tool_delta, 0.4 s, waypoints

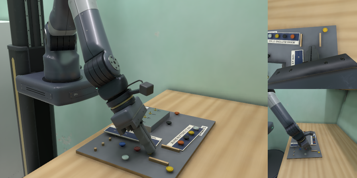R 46 326 582, 53 83 -14, -26 0 -97, 1. Camera 355, 0 29 96, 100 -2 0

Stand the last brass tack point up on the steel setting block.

R503491487501501497499
